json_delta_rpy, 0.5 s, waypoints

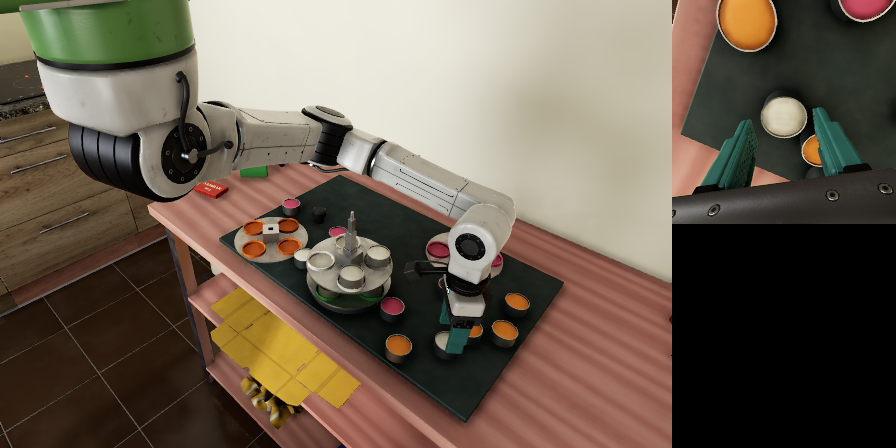R 690 -250 64, 0 0 -100, 74 67 0, 56. Base. Camera 165 -450 684, 58 55 -59, 70 -71 2

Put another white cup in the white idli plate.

{"arm": {"position": {"x": -0.3, "y": 1.4, "z": -27.1}, "rotation": {"roll": -0.1, "pitch": -0.4, "yaw": -0.5}, "grip": 0.45}, "base": {"forward": 0.1, "left": 0.1, "turn_left": 0.0}}
